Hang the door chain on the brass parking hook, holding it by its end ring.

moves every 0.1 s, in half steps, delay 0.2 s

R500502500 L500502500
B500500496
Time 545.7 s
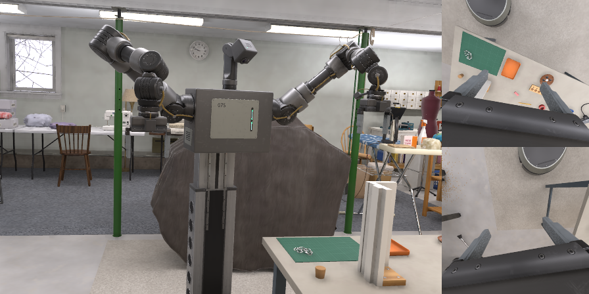C508 R443555563500600500594500534110e400464602 L647534630500600500594500534110e640455692

B500500486
B500500472
R496502500 B500500459
R494504500 L495500498 B500500447
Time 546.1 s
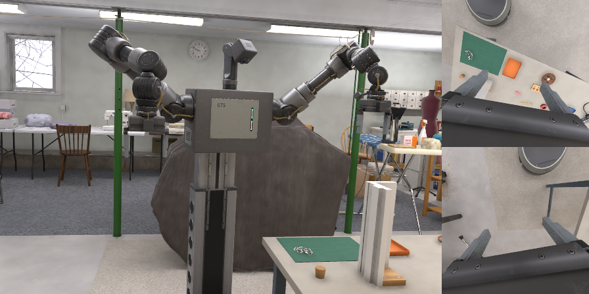C508 R440555565500600500595500531110e398464604 L646534626500600500595500531110e640455690

L494500496 B500500437
B500500430
R498502501 B500500425
B500500423
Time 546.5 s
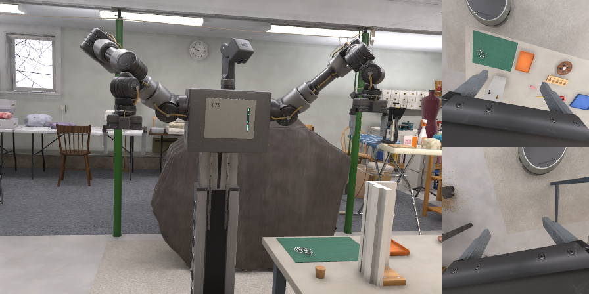C508 R419555577500600500599500515110e385464621 L631534604500600500599500515110e637455670

B500500424
B500500428
B500500432
B500500442
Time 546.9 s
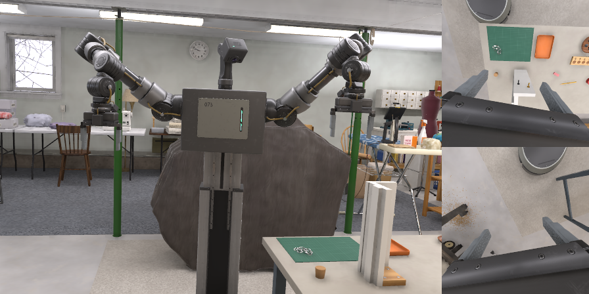C508 R393556599500600500600500493110e370464649 L607534578500600500600500493110e627455642

R503500501 B500500452
B500500465
R504500498 B500500478
L505504502
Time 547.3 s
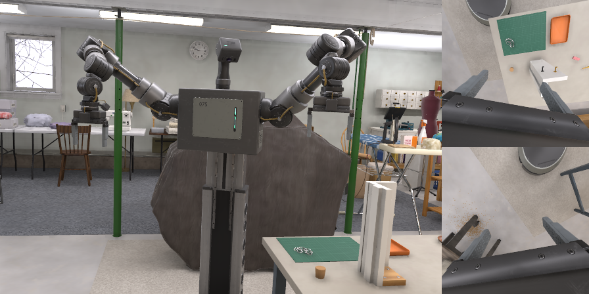C508 R378555619500600500597500477110e364464674 L585534563500600500597500477110e614455621

R505502496
hold
hold
hold
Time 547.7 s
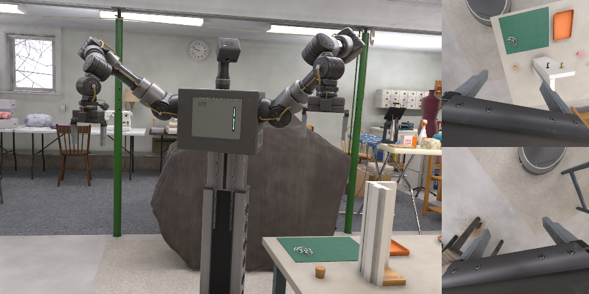C508 R377555622500600500597500474110e363464679 L582534561500600500597500474110e612455617

hold
hold
R500510500e501506502 L500510500e498506501
R502522499e501520502 L502524499e498520501
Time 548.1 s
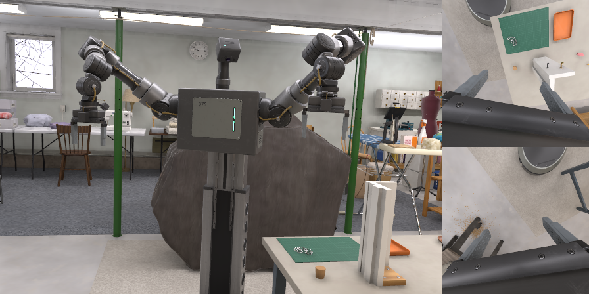C508 R377555621500600500597500474110e363464678 L582534561500600500597500474110e612455617

R502538499e501534502 L500538500e498534501
R500548500e500542500 L500548500e500542500
R498558501e499546498 L500558500e504546498
R500554500e499544498 L500554500e502544499
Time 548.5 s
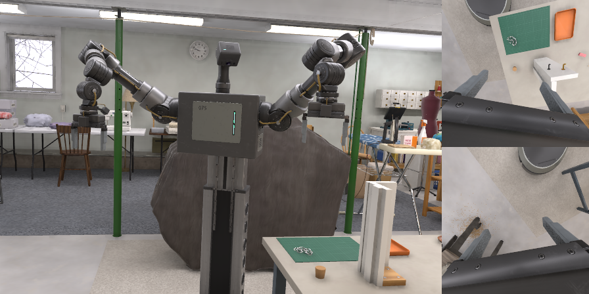C508 R377561621500600500597500474110e363468678 L583539561500600500597500474110e612459617

R501546502e500542500 L501546502e500542500
R500540500e501540502 L501540502e499538503
R501544502e501542502 L501544502e498540501
R500544500e501540502 L498542501e498540501
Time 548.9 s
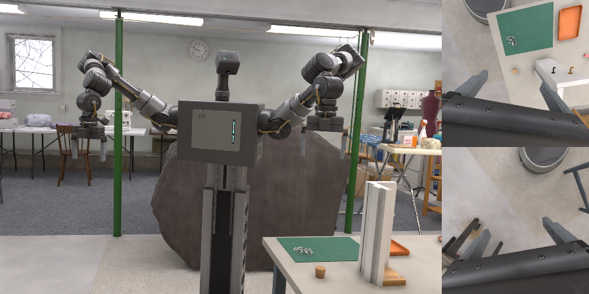C508 R377571621500600500597500474110e363478678 L583550561500600500597500475110e612468617

R500544500e501540502 L500542500e498540501
R500544500e501540502 L500544500e498540501
R500542500e501540502 L500544500e498540501
R500542500e501538502 L500542500e498540501
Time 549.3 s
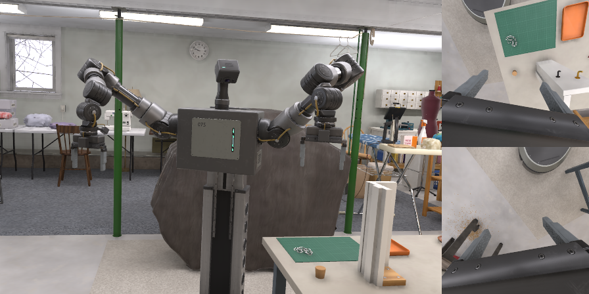C508 R377580621500600500597500474110e362487678 L583558561500600500597500475110e612477617

R500542500e503538501 L500542500e498540501
R500536500e504536505 L500536500e495536504
R500524500e505526507 L500524500e494526507
Re504512505
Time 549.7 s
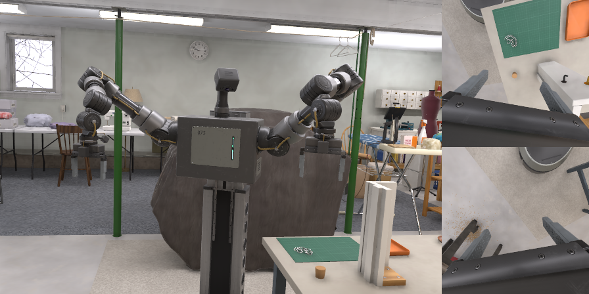C508 R377589621500600500597500474110e363495678 L583567561500600500597500474110e612486616

hold
hold
hold
L500504500
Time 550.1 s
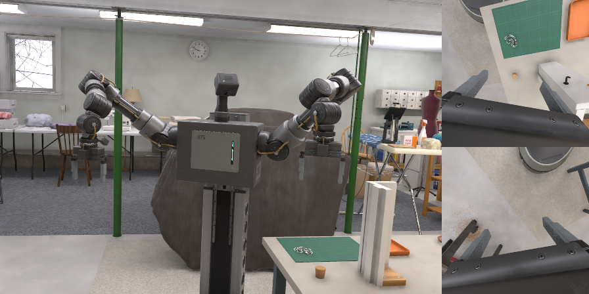C508 R377590621500600500597500474110e363499679 L583569561500600500597500474110e612490617

L498506501500504500460
L498510505500518500460
L499518507500536500460
L498528510500556500460
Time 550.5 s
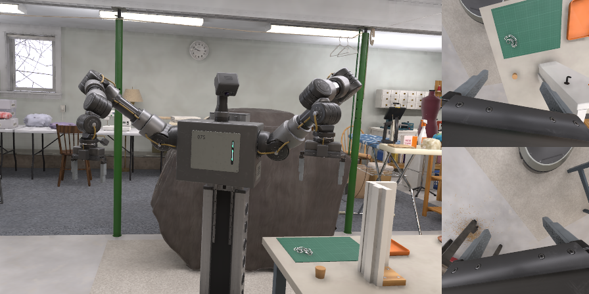C508 R377590621500600500597500474110e363499678 L582569561500600500596500472108e612490617

L495538513500576500460
L494544516500592500460
L494548516500600500464
L494548518500604500500
